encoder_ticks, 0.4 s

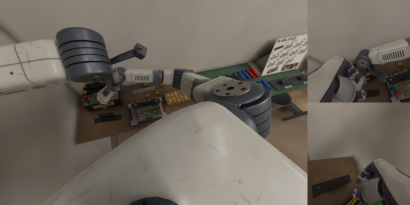R joints 46 29 -62 93 82 -56 -62, 511 4 169, 22 19 -96, -22 97 14, 5, tips 15 33 125, 15 61 125, 6 44 74, -10 40 66, -22 39 59. L joints 100 9 -84 122 66 -97 97, 392 -81 418, 0 0 -100, -97 23 0, 15, tips 15 -26 124, 15 -68 126, 7 -44 74, -10 -40 66, -22 -39 59. Torso joints 888. Base. Head -38 61. Camera 102 -40 732, 38 -30 -87, -61 -79 0
2576,2380,1341,3101,2987,1410,1338,5,15,33,125,15,61,125,6,44,74,-10,40,66,-22,39,59,3189,2150,1095,3434,2797,942,3157,15,15,-26,124,15,-68,126,7,-44,74,-10,-40,66,-22,-39,59,888,0,0,2048,1620,2742

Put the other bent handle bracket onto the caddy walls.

2668,2209,1317,2815,3132,1209,964,5,15,32,124,15,61,126,6,44,73,-10,41,66,-21,39,59,3188,2151,1095,3435,2796,945,3152,15,15,-26,124,15,-67,125,6,-43,74,-10,-40,66,-21,-39,59,888,0,0,2048,1620,2741
